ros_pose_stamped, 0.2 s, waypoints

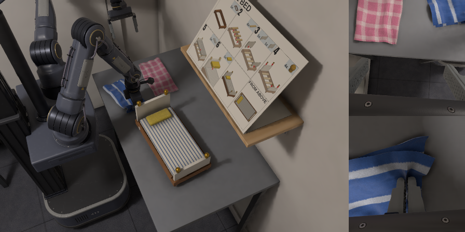R 371 -53 775, 0 0 -100, 1 -100 0, 3. L 451 282 935, 0 -47 -88, -100 -1 0, 110. Base. Camera 138 -1022 2019, 25 54 -81, 91 -40 1
right_pose: {position: {x: 0.3707, y: -0.0531, z: 0.7746}, orientation: {x: -1.000, y: -0.003, z: 0.000, w: 0.002}}
right_gripper: {position: 0.0032}
left_pose: {position: {x: 0.4513, y: 0.2819, z: 0.9352}, orientation: {x: 0.688, y: -0.684, z: 0.171, w: 0.170}}
left_gripper: {position: 0.1099}
base: {forward: 0.0000, left: 0.0000, turn_left: 0.000}

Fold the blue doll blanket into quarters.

right_pose: {position: {x: 0.3705, y: -0.0546, z: 0.7725}, orientation: {x: -1.000, y: -0.003, z: 0.001, w: 0.002}}
right_gripper: {position: 0.0140}
left_pose: {position: {x: 0.4516, y: 0.2819, z: 0.9352}, orientation: {x: 0.688, y: -0.684, z: 0.171, w: 0.170}}
base: {forward: 0.0000, left: -0.0001, turn_left: 0.000}
